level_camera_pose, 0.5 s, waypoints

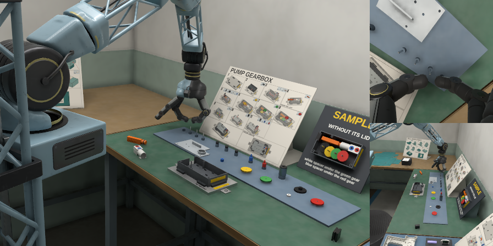R 49 521 1575, 0 100 1, -96 0 28, 12, tips 0 -19 158, 30 125 157, 0 16 160, -30 125 156. Camera 579, 2 32 95, 100 -5 0
R512630644500600501404500528012t500500500i500500500m500500500r500500500

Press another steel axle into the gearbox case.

R513635644500600501404500528012r500501500
